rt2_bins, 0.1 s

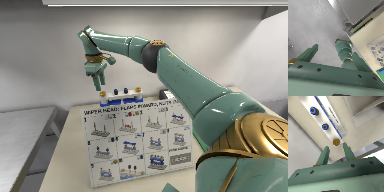R 614 -329 250, 0 1 -100, -55 83 1, 44. L 425 304 401, 0 0 -100, 0 -100 0, 110. Base. Head -49 35. Camera 106 -66 567, 54 -61 -58, -75 -66 0

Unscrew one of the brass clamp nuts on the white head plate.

0 127 128 123 128 128 130 153 128 128 128 128 128 128 0 128 128 128 128 128
